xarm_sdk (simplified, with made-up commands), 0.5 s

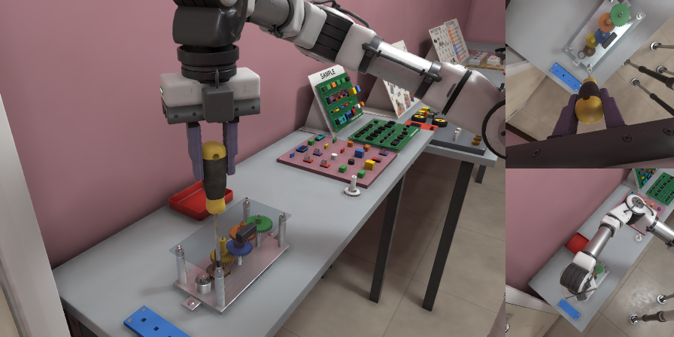R 410 471 1054, 2 -1 -100, -27 -96 1, 31. Base. Camera 12 692 1275, 73 -52 -44, -58 -82 1
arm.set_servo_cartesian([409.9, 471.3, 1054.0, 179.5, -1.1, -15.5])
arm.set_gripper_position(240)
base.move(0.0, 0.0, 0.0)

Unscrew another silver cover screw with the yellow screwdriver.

arm.set_servo_cartesian([410.3, 469.7, 1052.1, 179.6, -0.4, 54.9])
arm.set_gripper_position(167)
